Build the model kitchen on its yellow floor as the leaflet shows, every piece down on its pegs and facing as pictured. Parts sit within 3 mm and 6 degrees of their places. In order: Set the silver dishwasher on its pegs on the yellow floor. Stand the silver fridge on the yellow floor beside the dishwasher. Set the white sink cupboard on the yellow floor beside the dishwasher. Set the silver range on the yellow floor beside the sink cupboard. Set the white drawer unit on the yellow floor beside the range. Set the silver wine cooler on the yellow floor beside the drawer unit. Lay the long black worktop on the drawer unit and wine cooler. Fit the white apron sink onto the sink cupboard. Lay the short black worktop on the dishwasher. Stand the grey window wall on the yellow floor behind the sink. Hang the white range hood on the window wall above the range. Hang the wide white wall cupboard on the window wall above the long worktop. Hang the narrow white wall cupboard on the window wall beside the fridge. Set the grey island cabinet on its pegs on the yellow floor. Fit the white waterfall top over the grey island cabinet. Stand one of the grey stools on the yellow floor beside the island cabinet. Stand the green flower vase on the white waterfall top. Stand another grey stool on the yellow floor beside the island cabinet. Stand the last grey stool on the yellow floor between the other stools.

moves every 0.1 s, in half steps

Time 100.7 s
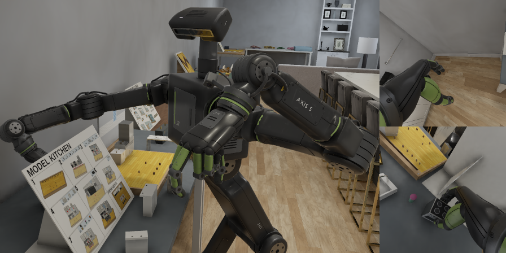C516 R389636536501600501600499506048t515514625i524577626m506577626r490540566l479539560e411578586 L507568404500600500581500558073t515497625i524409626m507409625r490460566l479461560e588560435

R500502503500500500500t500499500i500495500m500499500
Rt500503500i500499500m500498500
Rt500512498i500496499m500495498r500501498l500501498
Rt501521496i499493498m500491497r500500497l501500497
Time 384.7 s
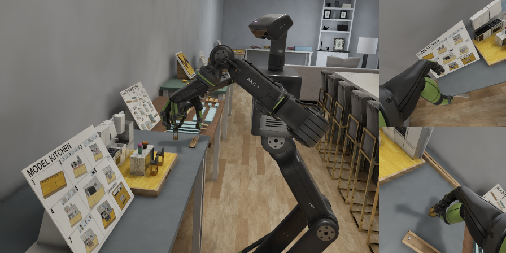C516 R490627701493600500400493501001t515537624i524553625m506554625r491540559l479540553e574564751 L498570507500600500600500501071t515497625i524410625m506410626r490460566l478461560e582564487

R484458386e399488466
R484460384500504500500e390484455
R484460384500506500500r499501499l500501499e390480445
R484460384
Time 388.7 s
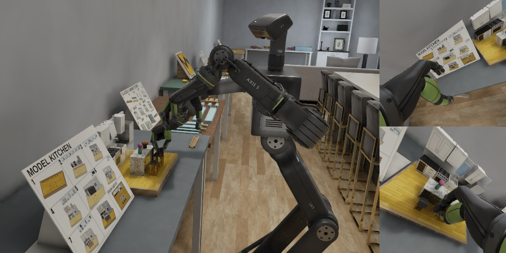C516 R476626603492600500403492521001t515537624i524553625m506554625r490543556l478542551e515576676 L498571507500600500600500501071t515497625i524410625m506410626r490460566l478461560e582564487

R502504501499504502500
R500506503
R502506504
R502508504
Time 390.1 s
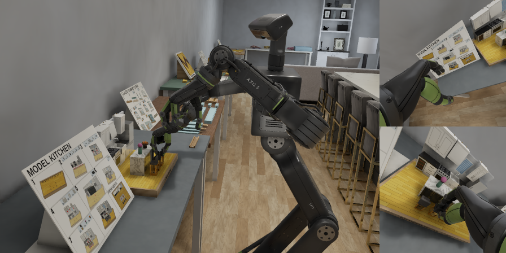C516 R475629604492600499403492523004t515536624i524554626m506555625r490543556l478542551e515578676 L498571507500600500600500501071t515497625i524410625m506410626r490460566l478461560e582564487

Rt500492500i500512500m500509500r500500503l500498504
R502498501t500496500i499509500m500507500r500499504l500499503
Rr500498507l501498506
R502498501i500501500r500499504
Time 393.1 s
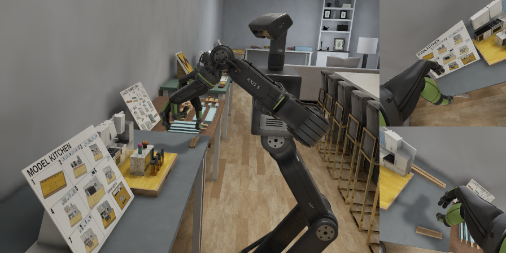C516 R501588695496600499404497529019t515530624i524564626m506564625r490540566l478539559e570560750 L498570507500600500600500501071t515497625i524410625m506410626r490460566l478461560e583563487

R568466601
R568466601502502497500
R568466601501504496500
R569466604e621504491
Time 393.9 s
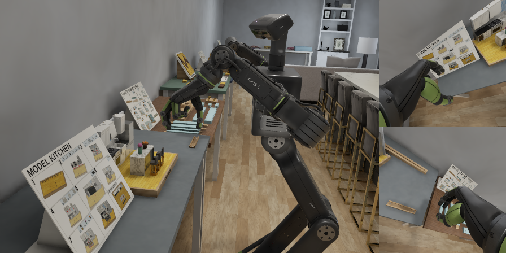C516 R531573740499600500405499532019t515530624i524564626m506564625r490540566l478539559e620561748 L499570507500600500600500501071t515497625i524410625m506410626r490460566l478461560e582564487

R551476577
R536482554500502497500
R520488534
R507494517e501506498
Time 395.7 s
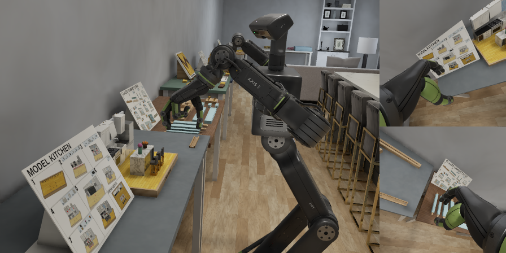C516 R540569753500600500406500533056t515511625i524583626m506582625r490540566l478539559e625563746 L499570507500600500600500501071t515497625i524410625m506410626r490460566l478461560e582564487

Rm500525500
Rt500487498
Ri500504499m500506499
hold
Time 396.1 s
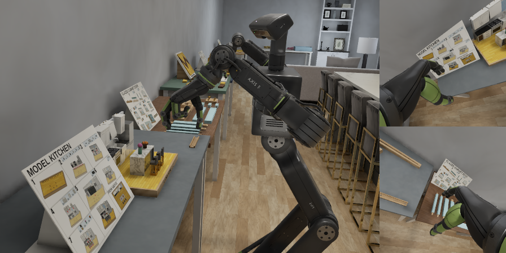C516 R540569753500600500406500533096t515489623i524604625m506606625r490540566l478539559e625563746 L499570507500600500600500501071t515497625i524410625m506410626r490460566l478461560e582564487

hold
hold
hold
hold
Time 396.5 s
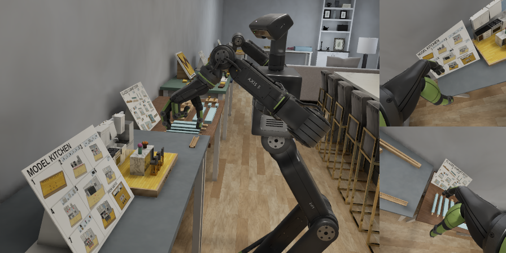C516 R540569753500600500406500533096t515488623i524605624m506606625r490540566l478539559e625563746 L499570507500600500600500501071t515497625i524410625m506410626r490460566l478461560e582564487

hold
hold
hold
hold
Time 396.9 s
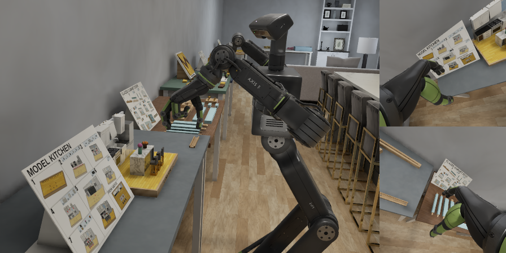C516 R540569753500600500406500533096t515488623i524605624m506606625r490540566l478539559e625563746 L499570507500600500600500501071t515497625i524410625m506410626r490460566l478461560e582564487

done
